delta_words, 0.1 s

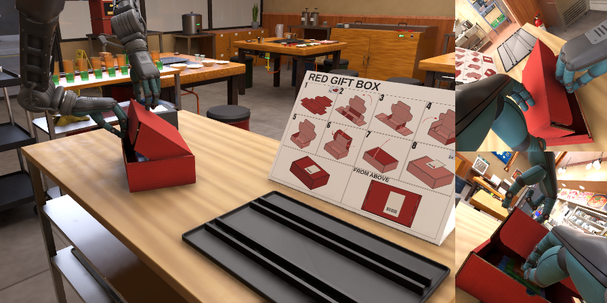R -294 334 987, 43 89 14, 84 -45 29, 0, tips 15 44 124, 21 54 125, 4 51 124, -12 51 121. L -242 274 1082, -5 99 10, -62 -11 78, 56, tips 15 -11 124, 24 -83 125, 6 -82 125, -10 -40 66. Base. Camera 1262, 0 37 93, 100 1 0

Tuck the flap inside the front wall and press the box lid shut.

R right 7 down 12 away 3 tipaway 1 tipright 3 open 1t500503499i500498499m500501500r500500500 L left 6 down 7 near 1 tipaway 0 close 1t500500500i500501501r500500500 B500500500
